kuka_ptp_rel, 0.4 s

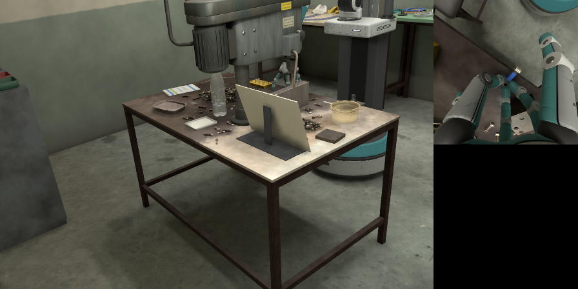R joints -2 53 94 0 32 -71, 620 25 14, 1 0 -100, 29 96 0, 8, tips 0 -11 146, 89 -29 145, 7 10 146, -7 11 146, -90 -29 145. Torso joints 659. Base. Camera 2238 1587 728, -51 -75 -42, -79 60 -9

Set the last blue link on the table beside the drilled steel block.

GRIP(11.2)
SET_thumb({thumb_x 0.0, thumb_y -4.3, thumb_z 1.2})
SET_middle({middle_x 2.1, middle_y 3.2, middle_z 1.2})
SET_ring({ring_x -1.7, ring_y 3.6, ring_z 1.4})
